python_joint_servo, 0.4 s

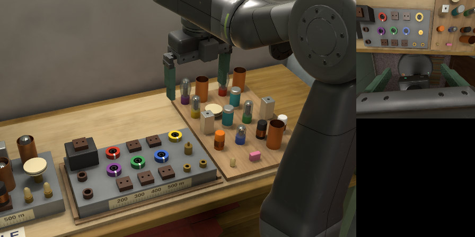R joints -4 8 83 0 88 4, 435 -37 1106, 0 0 -100, 0 -100 0, 110. Torso joints 375. Base. Camera -208 371 1575, 70 -40 -59, -49 -87 1
arm.servo_j([-0.066, 0.148, 1.450, -0.001, 1.543, 0.065])
arm.gripper.move(0.110)
torso.move(0.375)
base.move(0.000, 0.000, 0.000)

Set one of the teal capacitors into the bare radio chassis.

arm.servo_j([-0.067, 0.148, 1.450, 0.000, 1.544, 0.067])
base.move(0.048, -0.077, 0.000)
